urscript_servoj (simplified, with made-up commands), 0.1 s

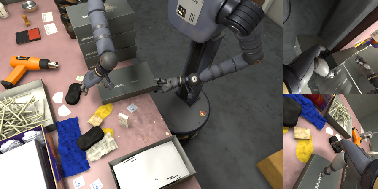R joints 89 16 -114 83 -119 79 -82, 584 -100 852, -19 -12 -97, 90 -43 -12, 96, tips 15 -12 123, 21 106 124, 4 106 125, -13 107 122, -28 104 102. L joints -38 11 -24 108 111 -14 58, 308 11 784, 70 -60 39, -30 25 92, 61, tips 15 -8 124, 21 -84 125, 4 -84 125, -12 -85 122, -27 -84 109. Torso joints 701. Camera 800 494 1678, -37 -43 -82, -77 64 1
right: servoj([1.5482, 0.2716, -1.9951, 1.4437, -2.0683, 1.3748, -1.4345])
right: rq_move(0)
right: set_thumb([0.015, -0.012, 0.123])
right: set_index([0.021, 0.106, 0.124])
right: set_middle([0.004, 0.106, 0.125])
right: set_ring([-0.013, 0.107, 0.122])
right: set_little([-0.028, 0.104, 0.102])
left: servoj([-0.6630, 0.1908, -0.4243, 1.8816, 1.9377, -0.2371, 1.0161])
left: rq_move(93)
left: set_thumb([0.015, -0.008, 0.124])
left: set_index([0.021, -0.084, 0.125])
left: set_middle([0.004, -0.084, 0.125])
left: set_ring([-0.012, -0.085, 0.122])
left: set_little([-0.027, -0.084, 0.109])
set_torso([0.701])

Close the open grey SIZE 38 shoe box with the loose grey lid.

right: servoj([1.5547, 0.1981, -2.0137, 1.3844, -2.1455, 1.3966, -1.3624])
left: servoj([-0.6540, 0.1849, -0.4332, 1.8802, 1.9303, -0.2190, 1.0221])
left: rq_move(114)
left: set_thumb([0.015, -0.012, 0.124])
left: set_index([0.021, -0.079, 0.125])
left: set_middle([0.004, -0.079, 0.125])
left: set_ring([-0.012, -0.080, 0.122])
left: set_little([-0.027, -0.080, 0.109])
